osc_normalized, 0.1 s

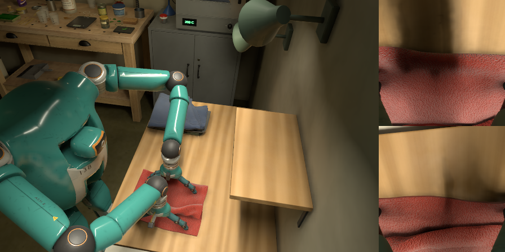R 408 -27 798, 0 -1 -100, -99 -16 0, 126, tips 0 -102 125, 12 102 129, -12 103 128. L 382 140 802, -1 -1 -100, 100 9 -1, 126, tips 0 102 125, 12 -102 129, -12 -103 128. Base. Camera 682 -505 1783, -25 71 -66, 93 35 3

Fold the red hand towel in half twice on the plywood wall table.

[0.000, 0.000, 0.000, 0.000, 0.000, 0.000, -1.00, 0.000, 0.000, 0.000, 0.000, 0.000, 0.000, 0.000, 0.000, 0.000, 0.001, 0.018, 0.001, 0.000, 0.000, 0.000, -1.00, 0.000, 0.000, 0.000, 0.000, 0.000, 0.000, 0.000, 0.000, 0.000, 0.000, 0.000, 0.000]
